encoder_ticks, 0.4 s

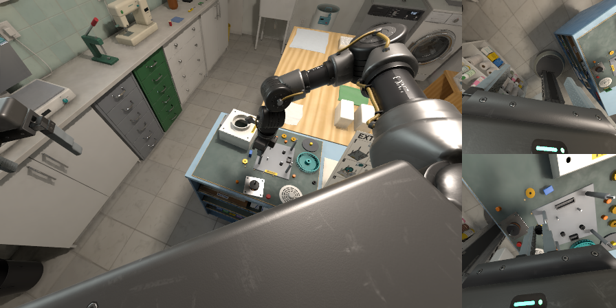R joints 90 39 -118 116 -64 -12 -55, 434 -276 146, 0 0 -100, 62 -78 0, 14. L joints -47 137 72 128 -81 32 173, 410 280 453, 0 0 -100, 0 -100 0, 110. Torso joints 943. Base. Head -20 58. Camera 115 -24 744, 50 -18 -85, -34 -94 0
3073,2496,706,3365,1316,1914,1422,14,1508,3608,2872,3502,1126,2407,4011,110,943,0,0,2048,1821,2708

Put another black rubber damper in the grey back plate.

3074,2569,684,3315,1349,1932,1114,0,1507,3607,2871,3501,1126,2407,4009,110,942,0,0,2048,1823,2708
